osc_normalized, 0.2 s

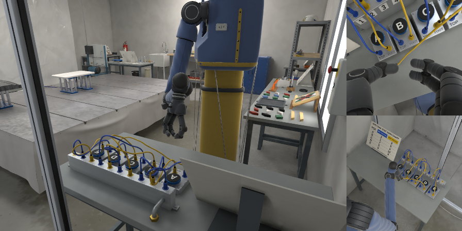R 697 -259 153, 26 -8 -96, -73 -66 -15, 24, tips 0 -24 159, 15 22 160, -15 23 160. Base. Camera 1641 -108 605, -93 -15 -34, -16 99 0

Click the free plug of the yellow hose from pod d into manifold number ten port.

[0.079, 0.178, -0.097, 0.041, 0.085, -0.198, 0.68, 0.000, 0.000, 0.000, 0.000, 0.000, 0.000, 0.000, 0.000, 0.000, 0.000, 0.000, 0.000]
